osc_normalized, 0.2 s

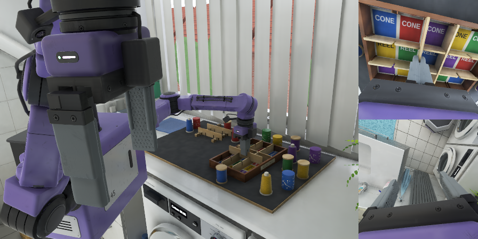R 403 -410 494, 0 0 -100, 0 100 0, 94. L 422 498 69, -1 0 -100, 52 86 0, 3. Base. Camera 546 -631 622, -32 89 -33, 95 31 -7

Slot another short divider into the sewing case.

[0.000, 0.000, 0.000, 0.000, 0.000, 0.000, -1.00, 0.000, 0.000, -0.050, 0.000, 0.000, 0.000, 1.00, 0.000, 0.000, 0.000]
